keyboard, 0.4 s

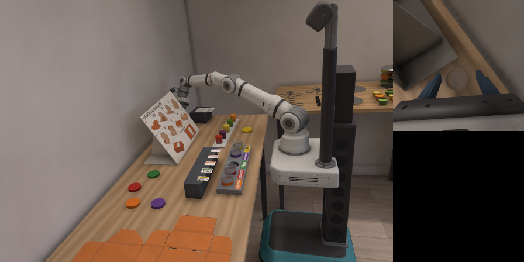R -213 649 1798, -37 85 -38, -72 0 70, 72. Base. Camera 730, -5 39 92, 99 13 0

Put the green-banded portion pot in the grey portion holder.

> d2 s3
